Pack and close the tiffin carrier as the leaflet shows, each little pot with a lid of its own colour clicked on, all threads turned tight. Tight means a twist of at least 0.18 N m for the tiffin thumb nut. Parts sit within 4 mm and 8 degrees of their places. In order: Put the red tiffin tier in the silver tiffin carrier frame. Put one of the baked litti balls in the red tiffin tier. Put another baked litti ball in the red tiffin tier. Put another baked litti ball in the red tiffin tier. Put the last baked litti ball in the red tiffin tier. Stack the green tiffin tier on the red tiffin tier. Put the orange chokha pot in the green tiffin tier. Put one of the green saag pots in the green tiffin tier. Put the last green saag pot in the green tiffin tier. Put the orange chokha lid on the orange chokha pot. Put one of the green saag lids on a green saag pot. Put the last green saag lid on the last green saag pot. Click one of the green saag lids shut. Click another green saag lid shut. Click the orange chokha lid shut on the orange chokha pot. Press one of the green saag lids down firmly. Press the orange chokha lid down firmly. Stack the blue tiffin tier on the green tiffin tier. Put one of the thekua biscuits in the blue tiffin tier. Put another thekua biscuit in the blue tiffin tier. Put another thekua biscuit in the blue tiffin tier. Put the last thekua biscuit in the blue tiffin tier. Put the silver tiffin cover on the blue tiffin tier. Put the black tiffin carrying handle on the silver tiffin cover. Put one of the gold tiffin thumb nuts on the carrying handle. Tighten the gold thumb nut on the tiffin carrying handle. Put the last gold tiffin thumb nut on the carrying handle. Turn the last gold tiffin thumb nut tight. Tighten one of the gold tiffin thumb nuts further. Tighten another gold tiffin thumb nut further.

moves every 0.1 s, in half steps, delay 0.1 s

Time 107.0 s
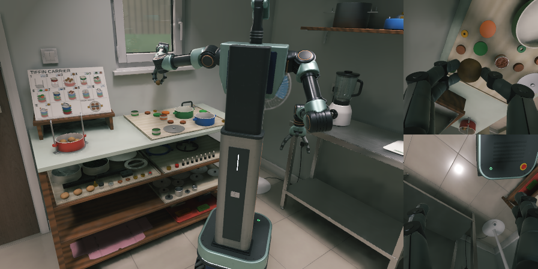C522 R637668613500600500405500531126t500425646i512574647m488574647e630598534 L420603743484599498585513449029t500523645i512476647m488477646e443560670

B458527574
B456528577
B455528579
B457527576
B457527577
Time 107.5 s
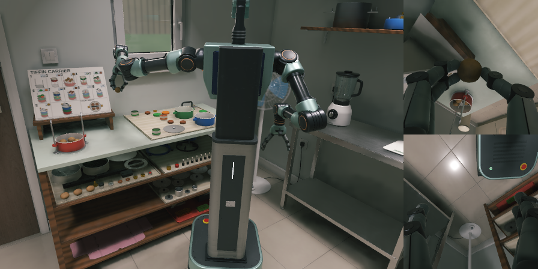C522 R608668614500600500400500503126t500425646i512574647m488574647e624599537 L364603678485599493596513475029t500523645i512476647m488477646e408561617

B460525571
B464523565
B468521558
L503496501498500501500 B472518549
B477516541
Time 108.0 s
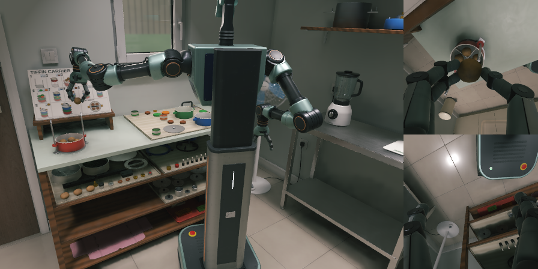C522 R585668609500600500403500478126t500425646i512574647m488574647e620599538 L333603610487599490599513500029t500523645i512476647m488477646e389561560

B483512531
B490507519
L505498504
hold
hold
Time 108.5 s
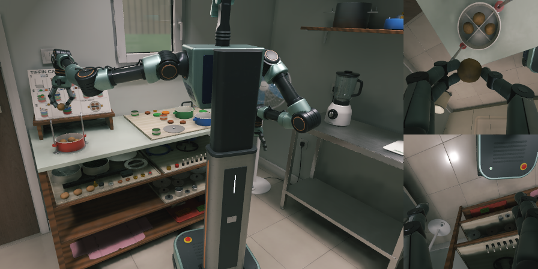C522 R578668606500600500405500470126t500425646i512574647m488574647e617599538 L326603586488599489599513508029t500523645i512476647m488477646e386561536

hold
hold
hold
hold
hold
